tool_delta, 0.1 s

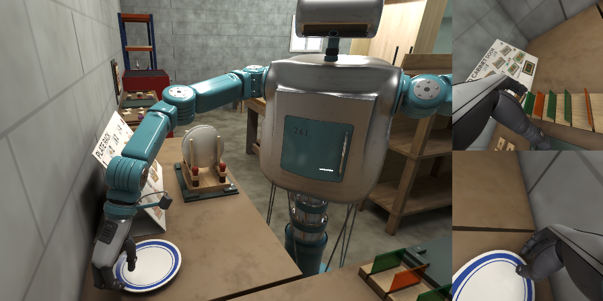R -215 469 411, 9 98 18, -44 20 -87, 23, tips 15 28 124, 24 65 125, 6 66 125. L 465 336 334, 0 100 0, 50 0 87, 96, tips 15 12 123, 21 -106 124, 4 -106 125. Base. Camera 516, 0 39 92, 100 -1 0

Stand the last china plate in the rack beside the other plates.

R499500501500500500501t500499500i500500500m500500500 L500500500 B500500500
